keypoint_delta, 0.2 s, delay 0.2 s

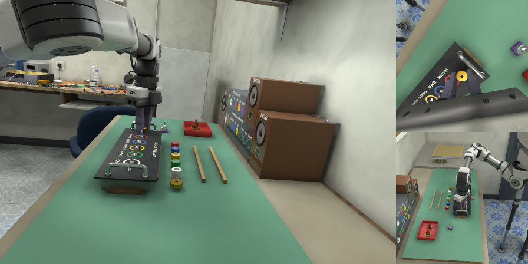R -142 206 707, 0 100 -1, 45 1 89, 24. Base. Camera 272, 3 27 96, 99 -12 0

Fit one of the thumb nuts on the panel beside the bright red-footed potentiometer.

R500503500500500538500500466 B500500500
